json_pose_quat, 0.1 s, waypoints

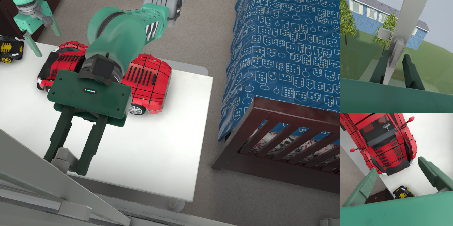R 468 -31 233, 7 11 -99, 98 17 9, 104. L 789 510 631, 94 34 0, 34 -94 9, 34. Camera 791 665 985, -39 -21 -90, -53 85 3
{"right": {"position": [0.468, -0.031, 0.233], "rotation": [0.007, -0.639, -0.766, -0.066], "gripper": 0.104}, "left": {"position": [0.789, 0.510, 0.631], "rotation": [0.090, -0.691, -0.156, -0.700], "gripper": 0.034}}

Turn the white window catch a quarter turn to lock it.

{"left": {"rotation": [0.090, -0.691, -0.157, -0.700], "gripper": 0.035}}
